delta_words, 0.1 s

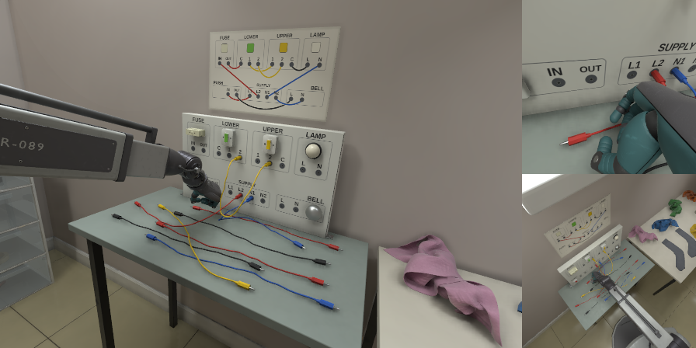R -179 366 796, -35 86 37, 85 12 52, 8, tips 18 28 104, 18 67 105, 7 36 87, -9 31 78, -18 33 70. Base. Camera 1191, 2 29 96, 100 -8 0

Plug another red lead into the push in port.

R right 1 down 6 ccw 5 tipright 2 open 1t500500500i499501500m500500500r500500500l500500500 B500500500
